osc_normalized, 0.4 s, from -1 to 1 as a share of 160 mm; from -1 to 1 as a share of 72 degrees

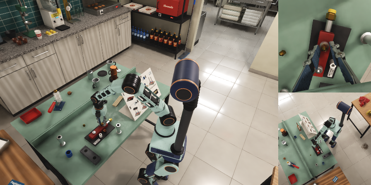R 517 34 73, 1 -1 -100, -99 -15 -1, 29. Base. Camera -18 810 1199, 21 -72 -66, -96 -30 1

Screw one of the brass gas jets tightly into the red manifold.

[0.001, -0.002, 0.005, -0.002, 0.000, 0.588, 0.57, 0.000, 0.000, 0.000]
